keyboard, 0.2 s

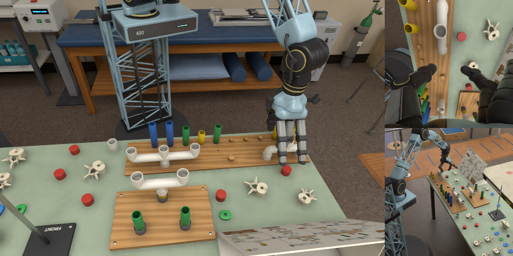R 291 541 550, 0 100 -1, 11 -1 -99, 56, tips 0 -41 175, 30 124 157, 0 38 178, -30 125 157. Base. Camera 1421, 2 69 73, 100 -2 0

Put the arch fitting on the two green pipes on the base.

> d38 f10 w16
